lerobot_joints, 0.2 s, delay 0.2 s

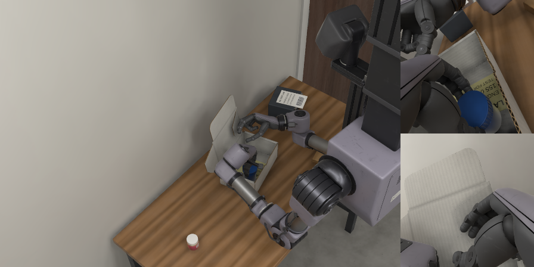R joints 13 -5 64 -85 52 129, 555 6 149, 8 93 -35, 88 10 46, 29, tips 15 24 124, 22 69 125, 5 69 125, -11 40 66, -27 38 59. L joints 11 -3 91 -152 81 122, 479 52 62, 1 0 -100, -52 85 -1, 47, tips 15 -11 124, 23 -74 125, 5 -72 124, -12 -43 56, -28 -40 51. Torso joints 522. Base. Camera -438 903 1702, 54 -38 -75, -64 -76 -8
{"right_j1.pos": 12.7, "right_j2.pos": -4.7, "right_j3.pos": 64.2, "right_j4.pos": -85.2, "right_j5.pos": 52.3, "right_j6.pos": 128.7, "right_grip.pos": 31, "right_thumb_x.pos": 15.0, "right_thumb_y.pos": 24.3, "right_thumb_z.pos": 124.5, "right_index_x.pos": 22.4, "right_index_y.pos": 69.0, "right_index_z.pos": 125.5, "right_middle_x.pos": 5.0, "right_middle_y.pos": 68.5, "right_middle_z.pos": 124.8, "right_ring_x.pos": -11.3, "right_ring_y.pos": 40.1, "right_ring_z.pos": 66.2, "right_little_x.pos": -27.0, "right_little_y.pos": 37.5, "right_little_z.pos": 59.5, "left_j1.pos": 10.5, "left_j2.pos": -3.2, "left_j3.pos": 90.9, "left_j4.pos": -151.7, "left_j5.pos": 80.8, "left_j6.pos": 122.1, "left_grip.pos": 49, "left_thumb_x.pos": 14.9, "left_thumb_y.pos": -10.7, "left_thumb_z.pos": 124.1, "left_index_x.pos": 22.9, "left_index_y.pos": -73.6, "left_index_z.pos": 124.9, "left_middle_x.pos": 5.0, "left_middle_y.pos": -71.7, "left_middle_z.pos": 124.0, "left_ring_x.pos": -11.8, "left_ring_y.pos": -42.8, "left_ring_z.pos": 56.0, "left_little_x.pos": -27.8, "left_little_y.pos": -40.3, "left_little_z.pos": 51.2, "t1.pos": 522.2, "forward.pos": 0.0, "left.pos": 0.0, "turn_left.pos": 0.0}

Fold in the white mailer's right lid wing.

{"right_j1.pos": 13.7, "right_j2.pos": -5.7, "right_j3.pos": 62.6, "right_j4.pos": -84.7, "right_j5.pos": 51.6, "right_j6.pos": 127.5, "right_grip.pos": 31, "right_thumb_x.pos": 15.0, "right_thumb_y.pos": 24.5, "right_thumb_z.pos": 124.0, "right_index_x.pos": 22.7, "right_index_y.pos": 68.3, "right_index_z.pos": 125.6, "right_middle_x.pos": 5.0, "right_middle_y.pos": 70.2, "right_middle_z.pos": 125.8, "right_ring_x.pos": -11.3, "right_ring_y.pos": 40.2, "right_ring_z.pos": 66.2, "right_little_x.pos": -26.9, "right_little_y.pos": 38.0, "right_little_z.pos": 59.2, "left_j1.pos": 10.3, "left_j2.pos": -3.0, "left_j3.pos": 90.1, "left_j4.pos": -151.8, "left_j5.pos": 80.3, "left_j6.pos": 121.8, "left_grip.pos": 33, "left_thumb_x.pos": 17.2, "left_thumb_y.pos": -43.0, "left_thumb_z.pos": 117.5, "left_index_x.pos": 22.0, "left_index_y.pos": -58.4, "left_index_z.pos": 122.0, "left_middle_x.pos": 5.0, "left_middle_y.pos": -59.4, "left_middle_z.pos": 120.8, "left_ring_x.pos": -11.6, "left_ring_y.pos": -42.4, "left_ring_z.pos": 56.0, "left_little_x.pos": -27.6, "left_little_y.pos": -40.4, "left_little_z.pos": 51.2, "t1.pos": 521.6, "forward.pos": 0.0, "left.pos": 0.0, "turn_left.pos": 0.0}
